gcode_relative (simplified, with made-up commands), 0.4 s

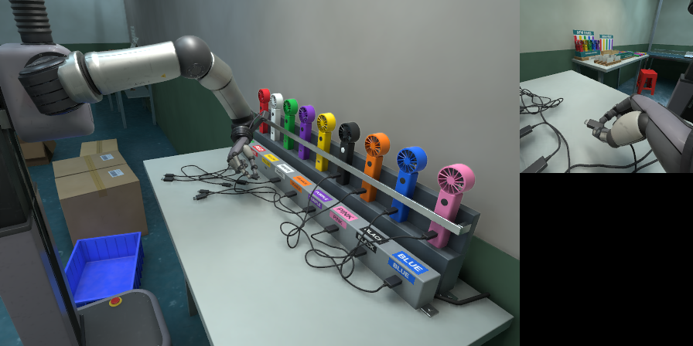R 476 -249 893, 21 -70 -68, -96 -28 0, 2, tips 13 29 104, 13 51 105, 6 37 56, -8 35 50. Base. Camera 107 -941 1269, 45 78 -43, 87 -49 1

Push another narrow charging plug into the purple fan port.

G91 G1 X51.0 Y17.5 Z17.5 A0.0 B-0.1 C25.5 S0.0
